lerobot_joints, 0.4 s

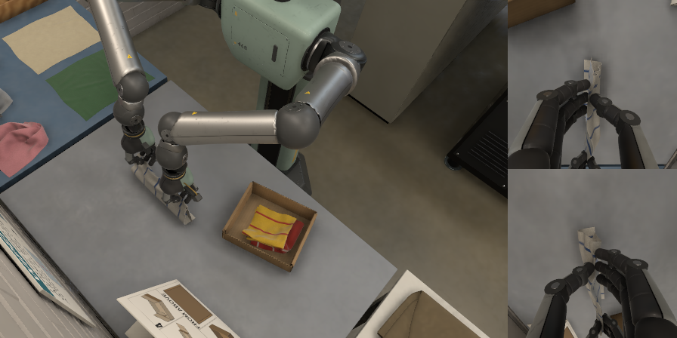R joints 113 20 -117 97 -68 19 -6, 544 -99 116, 0 0 -100, -99 16 0, 0, tips 0 -6 146, 23 13 147, 0 11 149, -23 12 147. L joints 110 14 -116 89 -69 19 -25, 565 67 110, 1 0 -100, 99 -15 1, 0, tips 0 5 145, 23 -12 146, 0 -11 149, -23 -13 147. Torso joints 680. Base. Camera 903 499 1202, -44 -26 -86, -62 78 8
{"right_j1.pos": 112.9, "right_j2.pos": 20.1, "right_j3.pos": -117.4, "right_j4.pos": 96.7, "right_j5.pos": -68.1, "right_j6.pos": 18.8, "right_j7.pos": -5.6, "right_grip.pos": 0, "right_thumb_x.pos": 0.0, "right_thumb_y.pos": -5.8, "right_thumb_z.pos": 145.5, "right_index_x.pos": 23.0, "right_index_y.pos": 13.0, "right_index_z.pos": 146.6, "right_middle_x.pos": 0.0, "right_middle_y.pos": 10.9, "right_middle_z.pos": 148.8, "right_ring_x.pos": -23.0, "right_ring_y.pos": 12.4, "right_ring_z.pos": 146.7, "left_j1.pos": 110.3, "left_j2.pos": 14.2, "left_j3.pos": -116.3, "left_j4.pos": 88.6, "left_j5.pos": -69.2, "left_j6.pos": 19.4, "left_j7.pos": -25.3, "left_grip.pos": 0, "left_thumb_x.pos": 0.0, "left_thumb_y.pos": 5.0, "left_thumb_z.pos": 144.6, "left_index_x.pos": 23.0, "left_index_y.pos": -12.2, "left_index_z.pos": 146.2, "left_middle_x.pos": 0.0, "left_middle_y.pos": -10.6, "left_middle_z.pos": 149.2, "left_ring_x.pos": -23.0, "left_ring_y.pos": -12.8, "left_ring_z.pos": 146.6, "t1.pos": 679.5, "forward.pos": 0.0, "left.pos": 0.0, "turn_left.pos": 0.0}

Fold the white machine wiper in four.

{"right_j1.pos": 113.0, "right_j2.pos": 20.3, "right_j3.pos": -117.2, "right_j4.pos": 97.6, "right_j5.pos": -68.2, "right_j6.pos": 18.6, "right_j7.pos": -5.3, "right_grip.pos": 0, "right_thumb_x.pos": 0.0, "right_thumb_y.pos": 11.1, "right_thumb_z.pos": 136.6, "right_index_x.pos": 23.0, "right_index_y.pos": 13.1, "right_index_z.pos": 146.6, "right_middle_x.pos": 0.0, "right_middle_y.pos": -5.5, "right_middle_z.pos": 142.6, "right_ring_x.pos": -23.0, "right_ring_y.pos": 11.7, "right_ring_z.pos": 147.2, "left_j1.pos": 110.4, "left_j2.pos": 14.7, "left_j3.pos": -116.0, "left_j4.pos": 89.5, "left_j5.pos": -69.4, "left_j6.pos": 19.3, "left_j7.pos": -24.9, "left_grip.pos": 0, "left_thumb_x.pos": 0.0, "left_thumb_y.pos": -10.6, "left_thumb_z.pos": 136.2, "left_index_x.pos": 23.0, "left_index_y.pos": -12.6, "left_index_z.pos": 146.3, "left_middle_x.pos": 0.0, "left_middle_y.pos": 5.7, "left_middle_z.pos": 143.1, "left_ring_x.pos": -23.0, "left_ring_y.pos": -13.1, "left_ring_z.pos": 146.7, "t1.pos": 679.5, "forward.pos": 0.0, "left.pos": 0.0, "turn_left.pos": 0.0}
